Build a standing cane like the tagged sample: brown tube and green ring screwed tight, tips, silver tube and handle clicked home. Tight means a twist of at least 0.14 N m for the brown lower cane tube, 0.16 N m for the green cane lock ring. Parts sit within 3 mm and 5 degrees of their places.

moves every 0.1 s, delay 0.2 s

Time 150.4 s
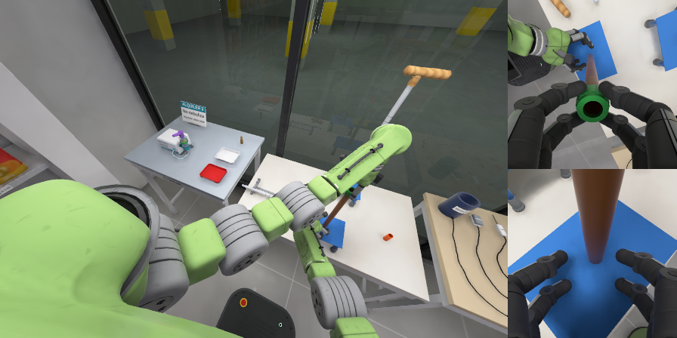C549 R582709336563574524535500406052t519466647i518533647m482534646r482467646e546625255 L590634338502600501581498559012t519514645i518486646m482488645r482513645e525593299

Rm500501502r500501501 L499500500500517500500i501514494m501512495r501486494
L499500500500517500500i501514494m501511495r501486494
L500500500500517500500i501514494m501511495r501486494
L500500500500517500500i501514494m501511495r501486494
Rm500502501 L499500500500517500500i501514495m501511496r501486495
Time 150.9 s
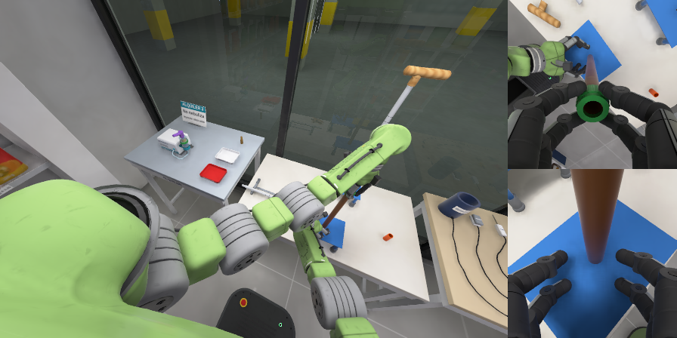C549 R582709336563574524535500406052t519466647i518533647m482534647r482467647e546625255 L590634338502600501594498535012t519514645i518486646m482488645r482513645e525594299

L499500500500517500500i501514495m501511496r501487495
Rr500501500 L500500500500518500500t500492497i500515494m500512495r500486494
Rr500499500 L500500500500518500500
L499500500500516500500
L499500500500510499500
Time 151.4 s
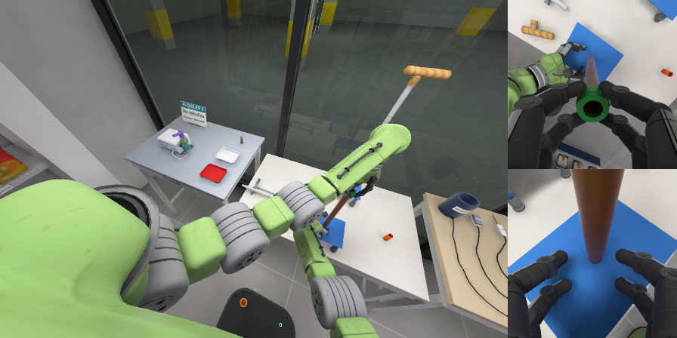C549 R582709337563574524535500406052t519466647i518533647m482534647r482467647e546625255 L590634338502600500600498502011t520513645i518486646m482489645r482513645e525594300

Le502505501
L500500500500501500500
hold
hold
L500499500500500500500t499493497i500514494
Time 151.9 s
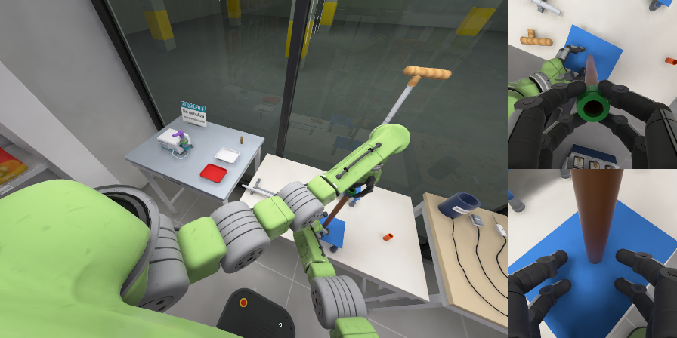C549 R583709337563574523535500406052t519466647i518533647m482534647r482467646e546625255 L590634338502600500600498497011t520513645i518486646m482490645r482513645e525594300

Rm500503501r500499500 L500498500500498500500t499497498i500509496m500506497r500492496
L500498500500491500500t499504500i500500499m500496500r500502499
L500497500500481500500t499508501i500493500m500489501r500509501
L500497500500466499500t499508502i500492501m500489502r500510502
Rr500498501 L499498500500454499500t499507502i500492501m500489502r500510502
